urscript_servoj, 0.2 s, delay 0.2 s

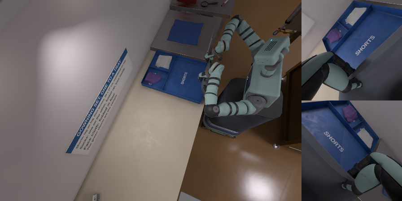R joints 110 61 -71 122 122 -108 120, 443 -93 171, -23 0 -97, 97 -1 -23, 3, tips 13 23 104, 18 38 104, 4 38 105. L joints 104 58 -63 121 123 -116 124, 444 89 170, -24 0 -97, -97 0 24, 3, tips 13 -24 105, 18 -40 105, 3 -39 105. Torso joints 180. Base. Camera 524 765 1213, 22 -33 -92, -93 -36 -10
servoj([1.9233, 1.0726, -1.2427, 2.1284, 2.1228, -1.8829, 2.1006]) # right
rq_move(247) # right
set_thumb([0.013, 0.023, 0.104]) # right
set_index([0.018, 0.038, 0.104]) # right
set_middle([0.004, 0.038, 0.105]) # right
servoj([1.8131, 1.0183, -1.1056, 2.1128, 2.1534, -2.0288, 2.1606]) # left
rq_move(247) # left
set_thumb([0.013, -0.024, 0.105]) # left
set_index([0.018, -0.040, 0.105]) # left
set_middle([0.003, -0.039, 0.105]) # left
set_torso([0.180])
set_base([0.000, 0.000, 0.0000])

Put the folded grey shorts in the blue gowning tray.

servoj([1.8147, 1.0242, -1.2120, 2.0194, 1.9995, -1.8680, 2.0061]) # right
rq_move(254) # right
set_thumb([0.019, 0.067, 0.079]) # right
set_index([0.013, 0.013, 0.086]) # right
set_middle([0.005, 0.024, 0.096]) # right
servoj([1.6991, 0.9575, -1.0604, 2.0047, 2.0205, -2.0370, 2.0645]) # left
rq_move(255) # left
set_thumb([0.020, -0.069, 0.078]) # left
set_index([0.013, -0.012, 0.086]) # left
set_middle([0.005, -0.024, 0.095]) # left
set_torso([0.183])
